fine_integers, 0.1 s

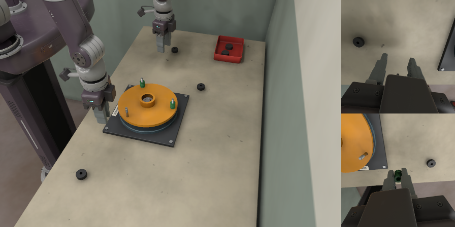R 376 -206 143, 0 -1 -100, 22 -97 1, 17. L 383 249 108, 0 -1 -100, -8 -100 1, 47. Base. Camera 757 -649 737, -25 64 -73, 93 36 0
37624,-20584,14260,31140,3540,-81,1669,38312,24938,10800,31319,-1286,-30,4656,0,0,0

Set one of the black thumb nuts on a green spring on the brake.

38819,-15294,14485,31250,3546,-72,0,38425,30555,8953,31458,640,-17,4656,1,-1,0
